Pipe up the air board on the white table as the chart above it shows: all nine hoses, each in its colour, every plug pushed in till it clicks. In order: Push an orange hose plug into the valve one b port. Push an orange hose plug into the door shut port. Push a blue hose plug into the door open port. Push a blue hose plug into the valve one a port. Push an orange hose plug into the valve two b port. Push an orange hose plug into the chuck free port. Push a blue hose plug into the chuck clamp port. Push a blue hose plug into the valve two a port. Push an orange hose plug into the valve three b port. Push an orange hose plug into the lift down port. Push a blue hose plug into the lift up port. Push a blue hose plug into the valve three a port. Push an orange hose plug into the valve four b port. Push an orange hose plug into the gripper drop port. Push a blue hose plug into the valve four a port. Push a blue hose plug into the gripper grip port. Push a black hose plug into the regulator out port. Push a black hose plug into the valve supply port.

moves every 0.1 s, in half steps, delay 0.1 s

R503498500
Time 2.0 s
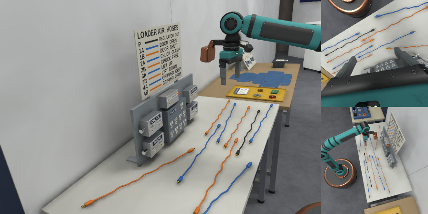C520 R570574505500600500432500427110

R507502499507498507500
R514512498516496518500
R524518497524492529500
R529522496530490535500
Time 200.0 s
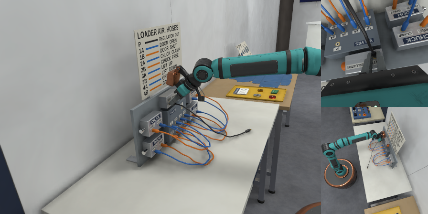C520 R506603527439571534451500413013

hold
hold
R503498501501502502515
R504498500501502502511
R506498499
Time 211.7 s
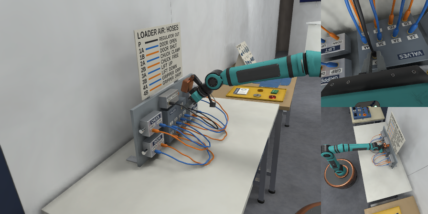C520 R523620555438570535451500413014

R483498510
R484498509
R502498499501500502500
hold
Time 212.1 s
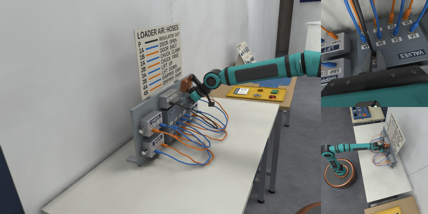C520 R522620555439571534451500413014

hold
hold
hold
hold
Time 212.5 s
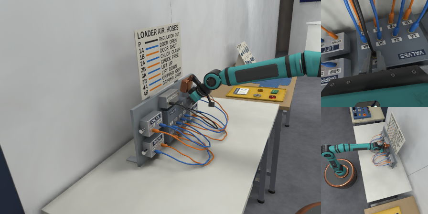C520 R522620555438570535451500413014

R502498499501500502517
R503498498
R505498497
R509494495
R516478491
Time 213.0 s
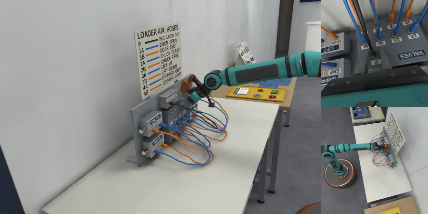C520 R523621555437570535451500413031

R528458484
R548438471
R567426455
R583424439
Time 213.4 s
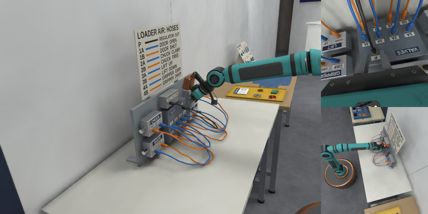C520 R529612551437570535451500413031

R591426430
R596434425499500498500
R596438423
R596442422
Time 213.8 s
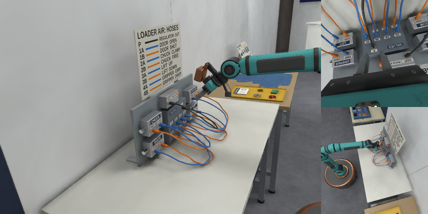C520 R543602540437570535451500413031

R597444420
R599444419
R598446417499500498500
R598448417
